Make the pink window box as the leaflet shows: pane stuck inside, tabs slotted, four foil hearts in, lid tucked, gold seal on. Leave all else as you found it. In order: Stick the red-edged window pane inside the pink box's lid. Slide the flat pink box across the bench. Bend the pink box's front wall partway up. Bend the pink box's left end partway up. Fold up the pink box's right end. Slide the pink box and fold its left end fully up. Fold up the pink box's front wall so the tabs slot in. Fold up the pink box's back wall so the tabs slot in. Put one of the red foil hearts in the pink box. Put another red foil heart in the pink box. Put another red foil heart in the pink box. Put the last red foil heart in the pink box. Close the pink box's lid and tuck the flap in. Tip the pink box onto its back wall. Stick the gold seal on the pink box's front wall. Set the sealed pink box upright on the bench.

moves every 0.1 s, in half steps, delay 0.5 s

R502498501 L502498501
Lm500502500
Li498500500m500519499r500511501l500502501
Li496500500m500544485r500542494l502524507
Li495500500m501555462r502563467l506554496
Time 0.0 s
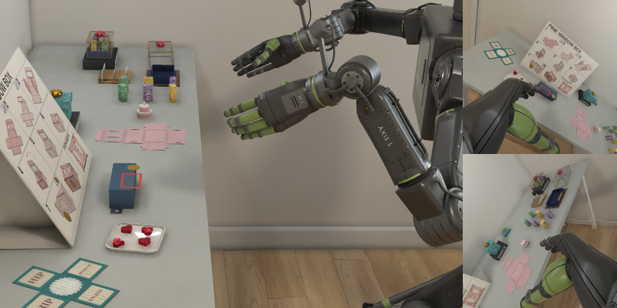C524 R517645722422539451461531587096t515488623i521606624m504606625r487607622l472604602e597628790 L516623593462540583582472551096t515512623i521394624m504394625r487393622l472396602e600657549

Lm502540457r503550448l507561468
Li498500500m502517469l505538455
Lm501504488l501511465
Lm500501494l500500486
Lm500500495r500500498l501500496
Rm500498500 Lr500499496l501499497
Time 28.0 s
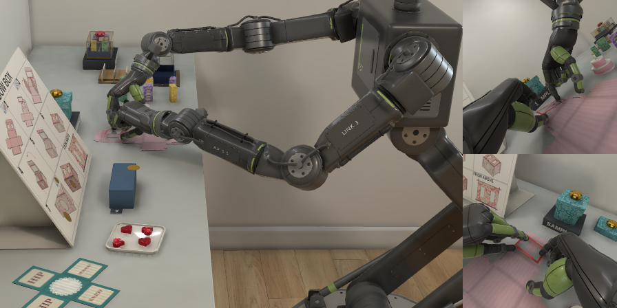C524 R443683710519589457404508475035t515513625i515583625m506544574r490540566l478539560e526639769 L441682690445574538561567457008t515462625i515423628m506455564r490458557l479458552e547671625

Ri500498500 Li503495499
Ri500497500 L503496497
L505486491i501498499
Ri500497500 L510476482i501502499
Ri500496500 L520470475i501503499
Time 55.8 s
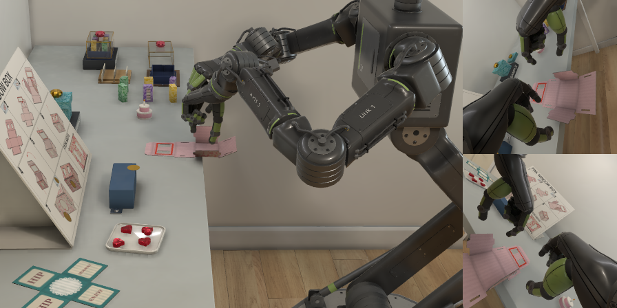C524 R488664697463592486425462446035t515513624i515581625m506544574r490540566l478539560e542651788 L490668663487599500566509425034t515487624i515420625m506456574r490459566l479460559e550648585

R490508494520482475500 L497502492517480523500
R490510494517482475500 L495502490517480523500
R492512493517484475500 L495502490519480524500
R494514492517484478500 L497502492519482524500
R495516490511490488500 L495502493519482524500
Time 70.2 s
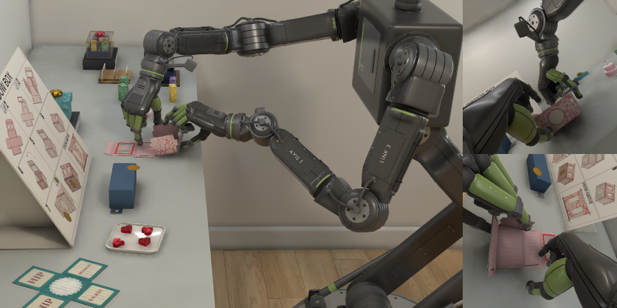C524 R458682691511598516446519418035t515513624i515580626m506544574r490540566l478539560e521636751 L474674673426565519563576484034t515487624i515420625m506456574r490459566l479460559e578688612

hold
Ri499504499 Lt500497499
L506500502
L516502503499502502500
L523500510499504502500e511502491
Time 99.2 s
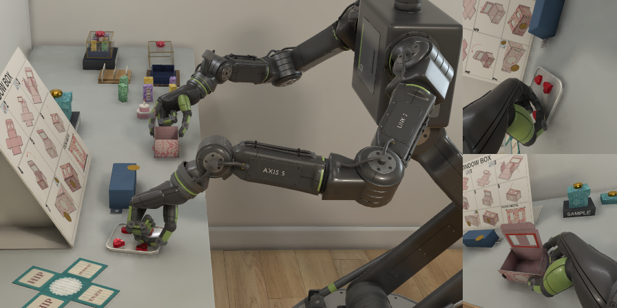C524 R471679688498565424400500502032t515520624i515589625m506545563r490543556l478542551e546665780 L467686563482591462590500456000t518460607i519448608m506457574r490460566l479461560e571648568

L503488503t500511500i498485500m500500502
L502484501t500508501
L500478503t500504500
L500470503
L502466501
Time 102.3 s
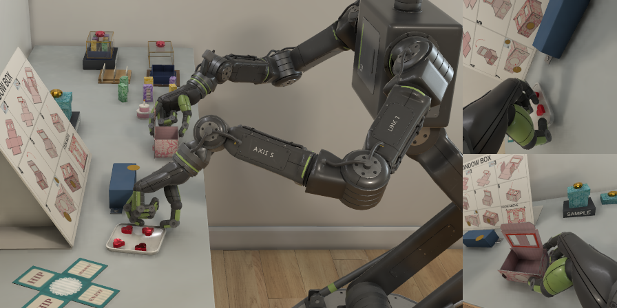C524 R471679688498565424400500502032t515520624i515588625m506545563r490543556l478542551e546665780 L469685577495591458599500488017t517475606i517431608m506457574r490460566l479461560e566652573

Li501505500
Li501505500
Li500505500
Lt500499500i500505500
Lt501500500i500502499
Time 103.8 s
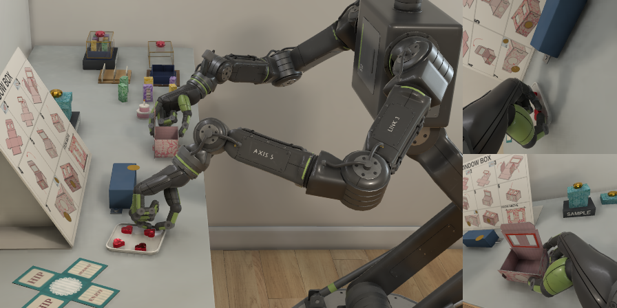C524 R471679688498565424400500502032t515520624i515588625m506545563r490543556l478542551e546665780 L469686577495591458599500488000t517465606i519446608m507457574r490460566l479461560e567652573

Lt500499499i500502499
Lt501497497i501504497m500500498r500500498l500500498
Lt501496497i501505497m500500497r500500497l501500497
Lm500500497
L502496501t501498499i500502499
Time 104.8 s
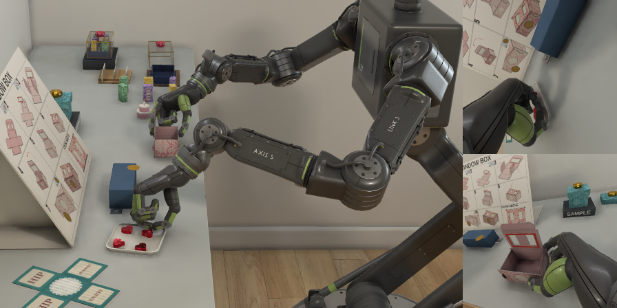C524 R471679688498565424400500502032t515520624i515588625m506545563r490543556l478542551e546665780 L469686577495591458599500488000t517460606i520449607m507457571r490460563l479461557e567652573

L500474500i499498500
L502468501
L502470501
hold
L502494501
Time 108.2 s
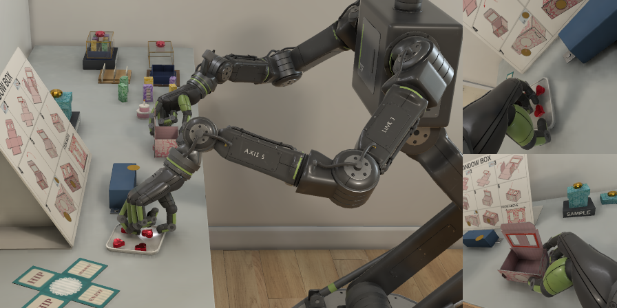C524 R471679688498565424400500502032t515520624i515588625m506545563r490543556l478542551e546665780 L468686574506597476598500521016t516475606i517431608m507457574r491460566l479461560e562653577

Lt500500499i500501499m500500499r499499498l500500499
Lt500498499i500502499m500500497r500500497l501500497
Lt501496499i500503499r500500497
Lm500500497r500500497l501500497
Li501504499m500500497r500500497l500500497
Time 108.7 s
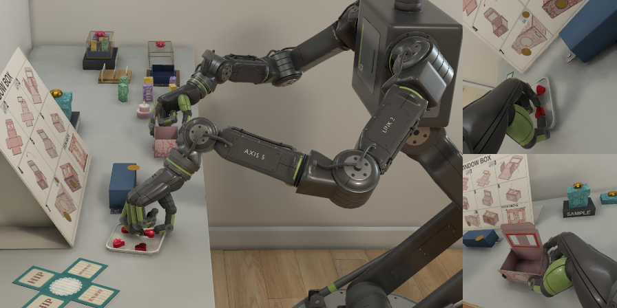C524 R471679688498565424400500502032t515520624i515588625m506545563r490543556l478542551e546665780 L468687574505597476598500521009t517471606i518438608m507457574r491460566l479461560e562653577

Lm500500497r500500497
L502498501m500500497r500500497l500499498
L502490501e498492496
L502482501m500500497r500499498l500499499
L502474501
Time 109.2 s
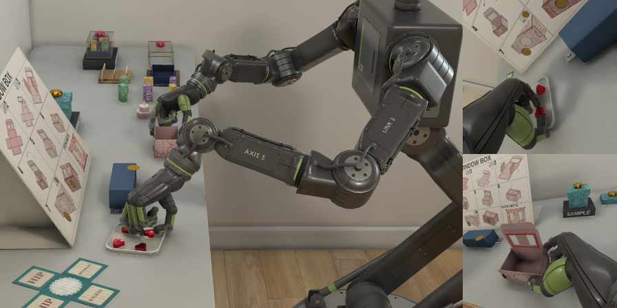C524 R471679688498565424400500502032t515520624i515589625m506545563r490543556l478542551e546665780 L468687574505597476598500521007t517470605i518438607m507457570r490460562l479461556e563653577

L502472501
L502472501m500499499r499499499l500499499
L502472501
L502480501
hold
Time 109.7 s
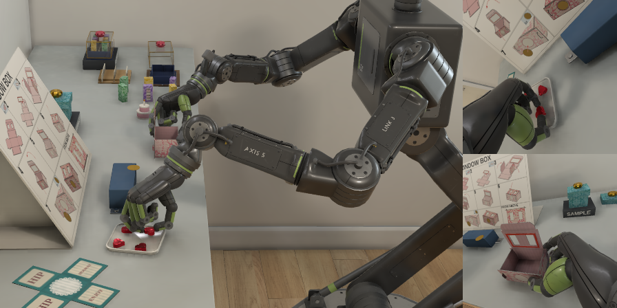C524 R471679688498565424400500502032t515520624i515588625m506545563r490543556l478542551e546665780 L468685574505597476598500521007t518469606i518438608m507457566r490460559l479460553e562652576

hold
L504480522499504502500
L506466545499512502500
L508468560495522503500
L510480567493530505500
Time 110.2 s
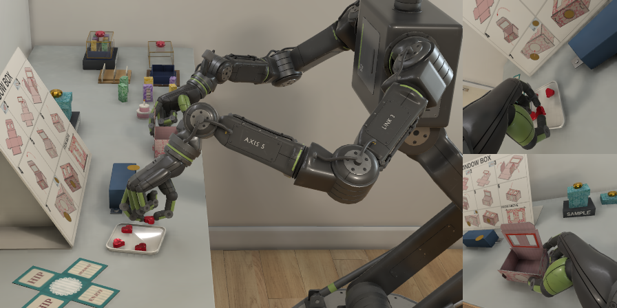C524 R471679688498565424400500502032t515520624i515588625m506545563r490543556l478542551e546665780 L468679574505597476598500521008t518469606i518438608m507456564r490459558l478459552e561650576

L511488566493532505500
L511490563493532505500
L510490565492534506500
L510492565493534508500
L511492563493534505500
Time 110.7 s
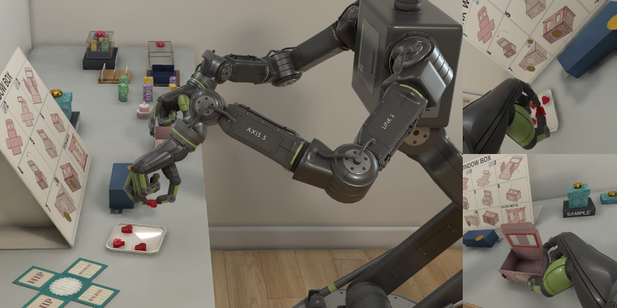C524 R471679688498565424400500502032t515520624i515589625m506545563r490543556l478542551e546665780 L469674584500596473600502509008t518469606i518438608m507456564r490459558l478459552e561650576

L510492562493534505500
L510490565493534505500
L510492565493534505500
L510492565495534506500
L510492565493534508500
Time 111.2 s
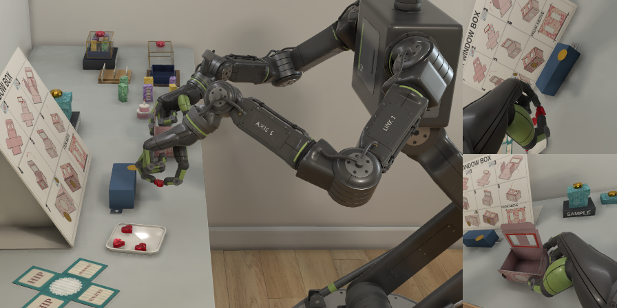C524 R471679688498565424400500502032t515520624i515589625m506545563r490543556l478542551e546665780 L470672601486594468597507477008t518469606i518438608m507456564r490459558l478459552e563652575

L510492565492534506500
L510492567493534505500e486496509
L510492567493534505500
L508492566493534508500
L507494565493534508500
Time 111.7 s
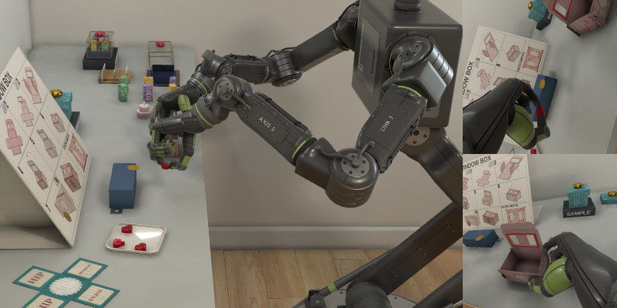C524 R471679688498565424400500502032t515520624i515589625m506545563r490543556l478542551e546665780 L472670618471591469584509447008t518469606i518438608m507456564r490459558l478459552e562653577

L507498562493532505500
L504498562493532505500
L500502561493534505500
L498504560493534505500t499498499r500499500
L497504558492534506500
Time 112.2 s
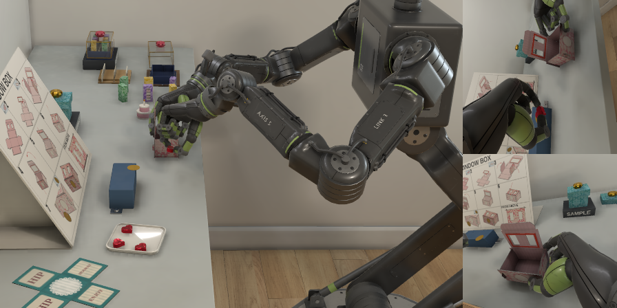C524 R471679688498565424400500502032t515520624i515589625m506545563r490543556l478542551e547665780 L473668636456586474562509422008t518469606i518438608m507456564r490459558l478459552e558653580

L497504558493534508500
L495506557495534506500
L495506557493530505500
L492508560493526505500
L488512562497516503500
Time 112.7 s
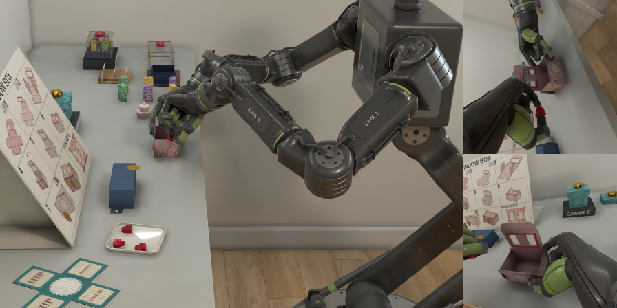C524 R471679688498565424400500502032t515520624i515588625m506545563r490543556l478542551e547665780 L472669653446583484535505406008t518469606i518438608m507456564r490458558l478459552e553653585

L487514558
L491514537
L495510514
L496512505
L497510503
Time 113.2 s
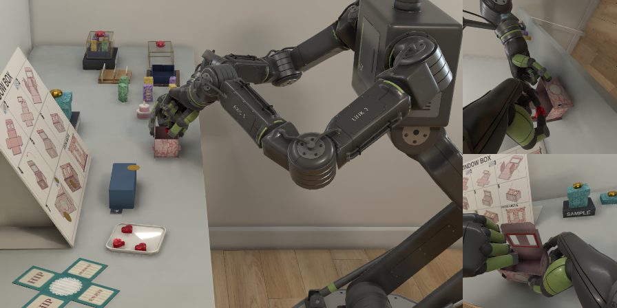C524 R471679688498565424400500502032t515520624i515589625m506545563r490543556l478542551e547665780 L469671670439579495507500400007t517469606i518438608m507456564r490458558l478459552e546652593

L500506503
hold
hold
hold
hold
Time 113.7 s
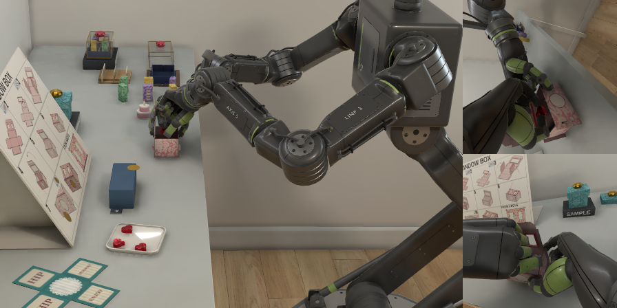C524 R471679688498565424400500502032t515520624i515589625m506545563r490543556l478542551e547665780 L467675677439579496507500400007t517469606i518438608m507456564r490458558l478459552e542654601

hold
L501498496
hold
hold
hold
Lt500499499i500502499
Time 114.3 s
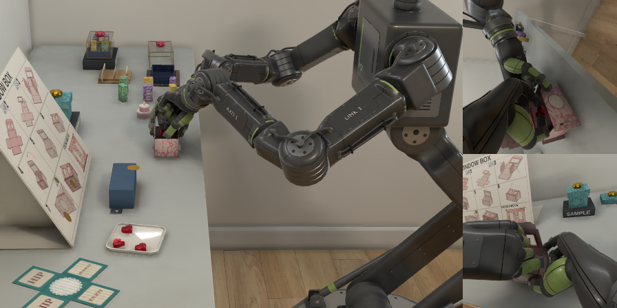C524 R471679688498565424400500502032t515520624i515589625m506545563r490543556l478542551e547665780 L467676678439579496507500400007t517469606i518438608m507456564r490458558l478459552e542654601

Lt501500500i500501500
Lt500502500i500498500
Lt500505501i500495500
Lt499507501i499492500m500500503r500500502l500500502
Li499495500m500501506r500500503l500500503
Lt500502499m500501507r500500504l500500503
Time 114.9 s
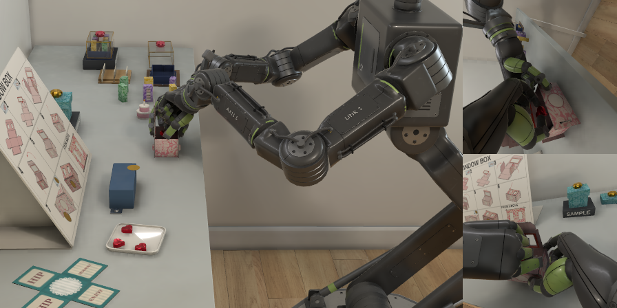C524 R471679688498565424400500502032t515520624i515589625m506545563r490543556l478542551e547665780 L466676677439579496507500400007t517469606i518438608m507456564r490458558l478459552e543654601

Lm500500506r500502506l501502504
Lr500502504
Lm500500502r500501503l501501503
L503496500
L503494500m500500501r500500501
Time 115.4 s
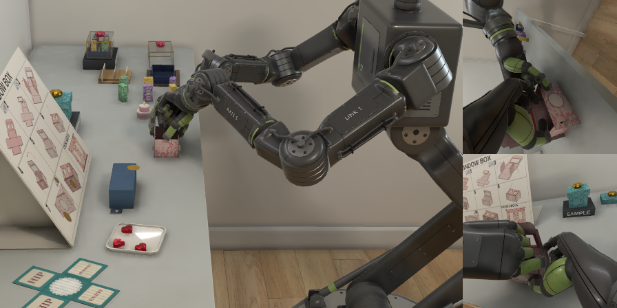C524 R471679688498565424400500502032t515520624i515589625m506545563r490543556l478542551e547665780 L466676677439579496507500400018t517476607i517431608m507457569r490458560l478459555e543654601

L501488498l500500501
L501478498
L509476484
L517478456
L521482433501494498500
L521486428503484497500
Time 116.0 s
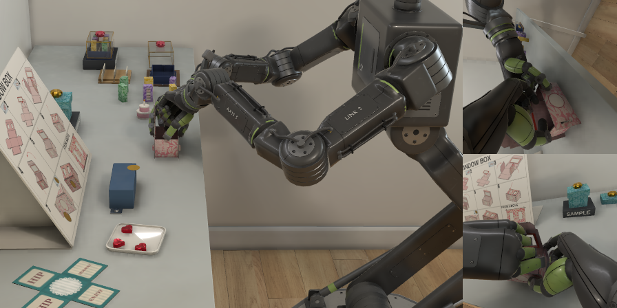C524 R471679688498565424400500502032t515520624i515589625m506545563r490543556l478542551e547665780 L467676677439579496507500400017t517476606i517431608m507457573r490460565l479461559e543654601

L515488428505474494500
L510490431508468494500
L507490432508466494500
L507490432508466491500
L504490429508466491500
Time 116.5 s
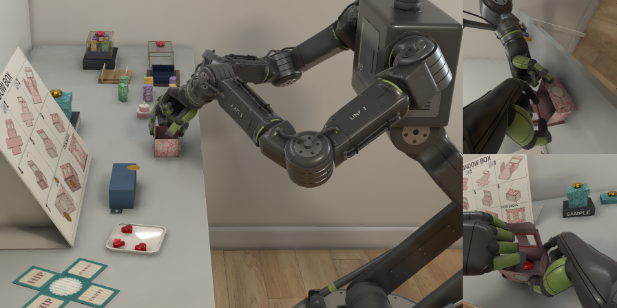C524 R471679688498565424400500502032t515520624i515589625m506545563r490543556l478542551e547665780 L469671671439579495507500400017t517476606i517431608m507456574r490460566l479461560e546652594

L500496428507464492500
L493498430507464492500
L486502429507466492500
L483504426507466492500
L481504425507466492500
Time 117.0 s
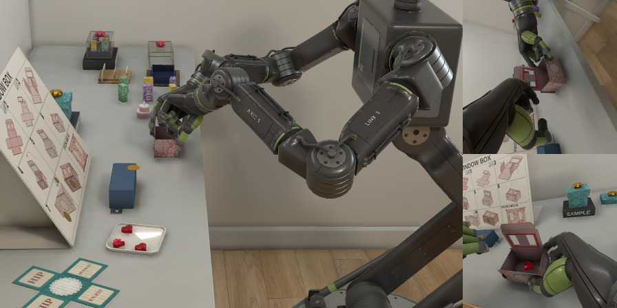C524 R471679688498565424400500502032t515520624i515589625m506545563r490543556l478542551e547665780 L472668649447583484537506407017t517476606i517431608m507456574r490460566l479461560e554652583

L480504426507466492500
L480504426507466492500
L480504429508466494500
L480502429508464494500
L481504430507466492500
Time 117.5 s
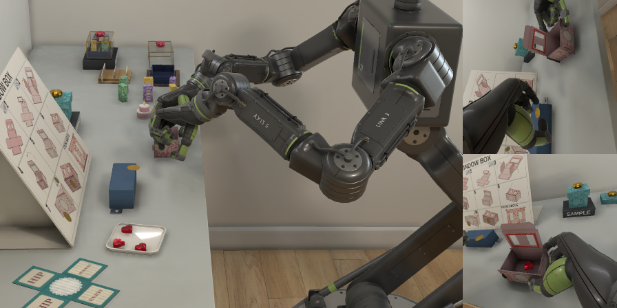C524 R471679688498565424400500502032t515520624i515588625m506545563r490543556l478542551e547665780 L470669629461589475565508425017t517476606i517431608m507456574r490460566l479461560e559651578

L481504430507466492500
L481506430507466492500
L481506430507466492500
L481506430505466494500
L481508430505464494500
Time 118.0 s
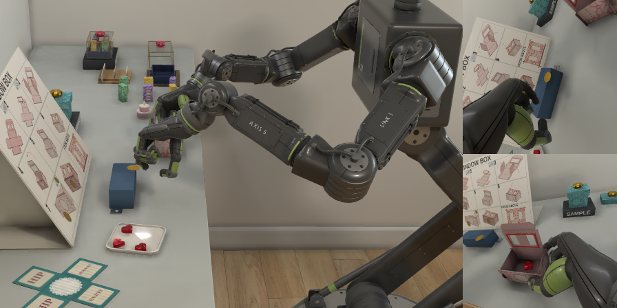C524 R471679688498565424400500503032t515520624i515589625m506545563r490543556l478542551e547665780 L466671610474593472585507447017t517476606i517431608m507456574r490460566l479461560e561650576

L483516434505472494500
L485528444503482497500
L492528464
L498514485500498500500
hold
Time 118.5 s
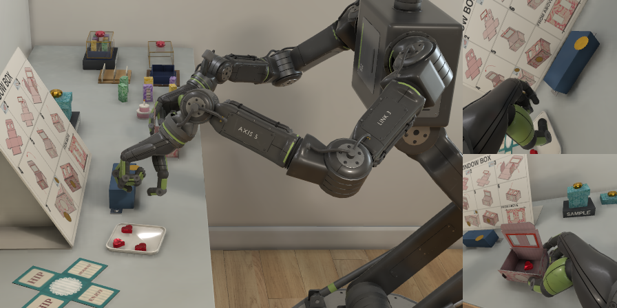C524 R471679688498565424400500503032t515520624i515589625m506545563r490543556l478542551e547665780 L461674588492596474598503481017t517476606i517431608m507456574r490460566l479461560e558648577

L502496501
hold
L503502503
L505514504
L505522504
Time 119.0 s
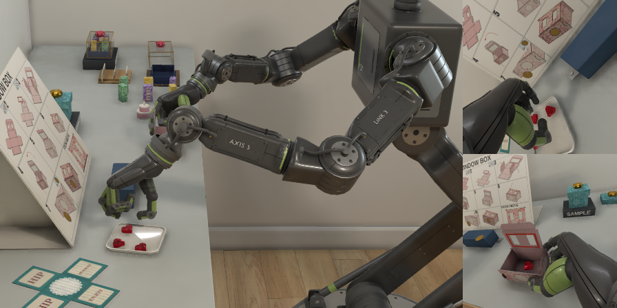C524 R471679688498565424400500503032t515520624i515588625m506545563r490543556l478542551e547665780 L458680576500597476600500496017t517476606i517431608m507456574r490460566l479461560e555647579

L502522504e503504500
L503516503
L510508501
L514506502
L514506502
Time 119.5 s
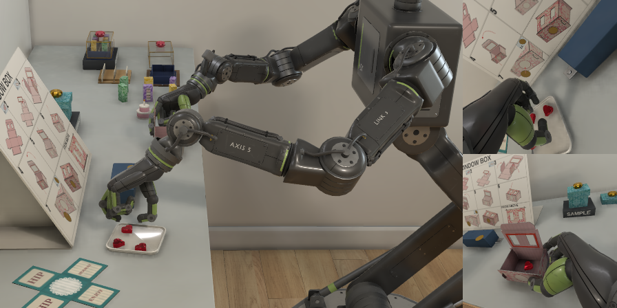C524 R471679688498565424400500502032t515520624i515589625m506545563r490543556l478542551e547665780 L458681576500597476600500496017t517476606i517431608m507456574r490460566l479461560e556648579

L510504501
hold
hold
hold
hold
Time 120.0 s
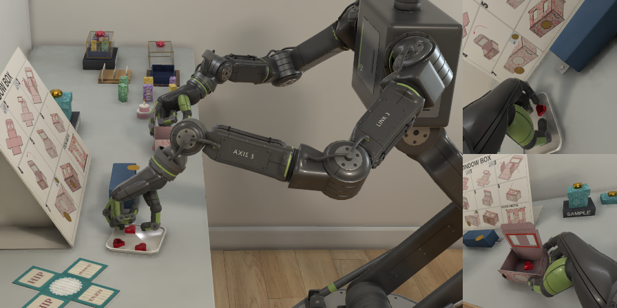C524 R471679688498565424400500502032t515520624i515589625m506545563r490543556l478542551e547665780 L460686576500597476600500496017t517476606i517431608m507456574r490460566l479461560e558649578

L502500501t500495500i500505500
hold
Li500505500
Li500505500
Lt500499500
Li500500501
Lt500500499i500501499l500500499
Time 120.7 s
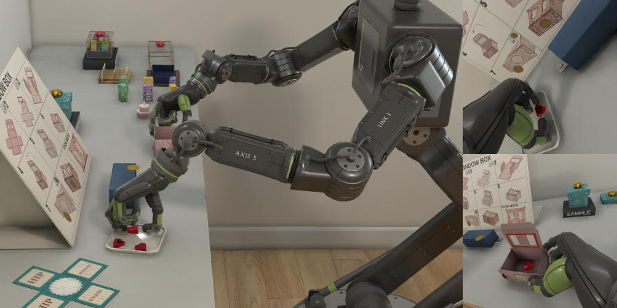C524 R471679688498565424400500502032t515520624i515589625m506545563r490543556l478542551e547665780 L460687576499597476600500496016t517475606i517432608m507456574r490460566l479461560e559650577

Lt500498499i500502499m500500497r500500497l500500497
Ll501500497
Lt501497499i501504499m500500497r500500497
Lm500500497r500500497l501499498
Lm500500497l500500498
Lm500500497r500500497l500500498
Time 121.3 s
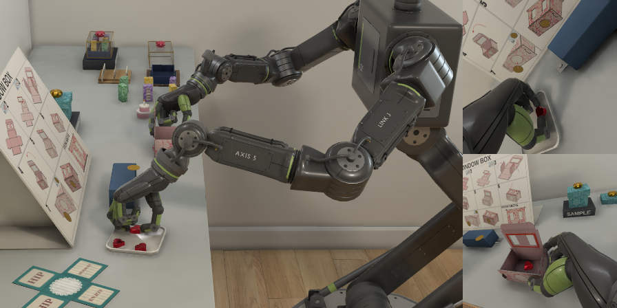C524 R471679688498565424400500502032t515520624i515589625m506545563r490543556l478542551e547665780 L460687576499597476600500496009t517471606i518438607m507456574r490460566l478461559e559650577

L503490503m500500497r500499497l500500498
L503482503
L502474501i500504499m500499498l500499498
L500472500t499500499i500503499r500499500l500499500
L500470500m500500501
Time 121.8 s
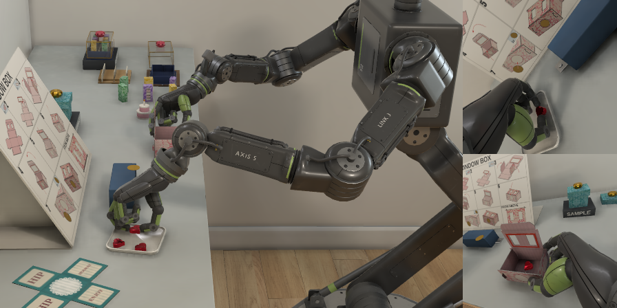C524 R471679688498565424400500502032t515520624i515589625m506545563r490543556l478542551e546665780 L460687576499597476600500496008t518470606i518438607m507456569r490460561l479460555e559650577

L502472501r500500501l501500501
L503482503m500501502r500500501
hold
L502496501
hold
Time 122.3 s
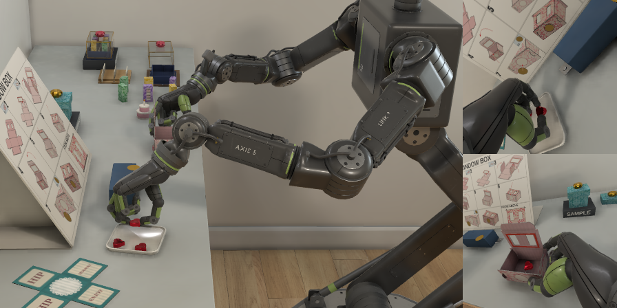C524 R471679688498565424400500502032t515520624i515589625m506545563r490543556l478542551e547665780 L461682576500597476600500496008t518470606i518438608m507455565r490459558l478459553e559648577

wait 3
L502496504
hold
L500498503
hold
hold
L509478524499504502500
L513462549497510503500
